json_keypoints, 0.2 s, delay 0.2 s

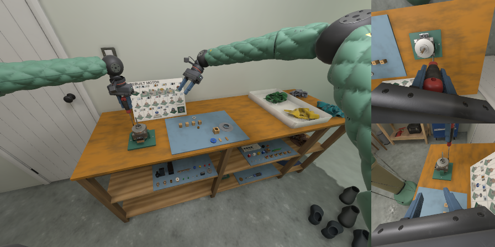R 819 75 1161, -46 55 -70, 77 64 0, 50. L 723 382 1102, 0 0 -100, 2 100 0, 33. Camera 151 11 1460, 77 6 -63, 7 -100 0
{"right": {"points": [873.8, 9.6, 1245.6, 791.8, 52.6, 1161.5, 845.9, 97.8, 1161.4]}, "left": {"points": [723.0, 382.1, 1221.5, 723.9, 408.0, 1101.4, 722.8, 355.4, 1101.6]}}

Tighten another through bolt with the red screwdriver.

{"right": {"points": [873.8, 9.2, 1245.3, 791.9, 52.5, 1161.2, 846.1, 97.5, 1161.2]}, "left": {"points": [723.2, 381.9, 1222.0, 708.7, 393.9, 1101.9, 738.4, 369.6, 1102.0]}}
